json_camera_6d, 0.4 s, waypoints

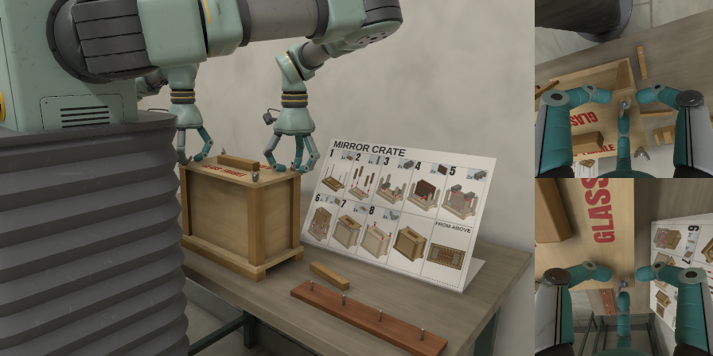R 62 -16 960, 1 96 26, 98 -6 20, 37, tips 0 -27 132, 23 13 132, -23 13 132. L -205 -39 1040, 0 97 26, -87 -13 47, 37, tips 0 26 133, 23 -13 133, -23 -14 132. Base. Camera 1261, -1 -97 -26
{"right": {"position": [0.062, -0.016, 0.960], "rotation": [-0.211, -0.255, 0.944, 0.977, -0.061, 0.202], "gripper": 0.037, "thumb": [0.000, -0.027, 0.132], "index": [0.023, 0.013, 0.132], "middle": [-0.023, 0.013, 0.132]}, "left": {"position": [-0.205, -0.039, 1.040], "rotation": [-0.488, 0.229, -0.842, -0.873, -0.127, 0.471], "gripper": 0.037, "thumb": [0.000, 0.026, 0.133], "index": [0.023, -0.013, 0.133], "middle": [-0.023, -0.014, 0.132]}, "base": [0.000, 0.000, 0.000]}

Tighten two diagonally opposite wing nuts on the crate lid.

{"right": {"position": [0.062, -0.016, 0.960], "rotation": [-0.207, -0.256, 0.944, 0.978, -0.061, 0.197], "gripper": 0.037, "thumb": [0.000, -0.027, 0.132], "index": [0.024, 0.014, 0.132], "middle": [-0.023, 0.013, 0.132]}, "left": {"position": [-0.204, -0.039, 1.040], "rotation": [-0.434, 0.235, -0.870, -0.901, -0.113, 0.419], "gripper": 0.037, "thumb": [0.000, 0.026, 0.133], "index": [0.023, -0.013, 0.133], "middle": [-0.024, -0.013, 0.133]}, "base": [0.000, 0.000, 0.000]}
